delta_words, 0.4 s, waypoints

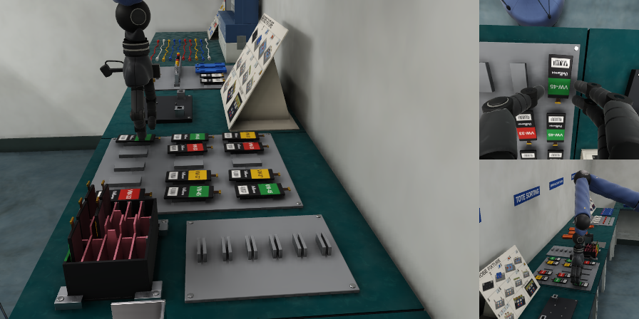R -236 373 1094, 0 100 2, -5 -2 100, 51, tips 0 -38 176, 15 36 178, -15 36 178. Camera 416, 0 39 92, 100 0 0

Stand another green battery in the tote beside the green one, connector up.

R down 20 tipaway 0 open 1t500500501i500500500m500499500
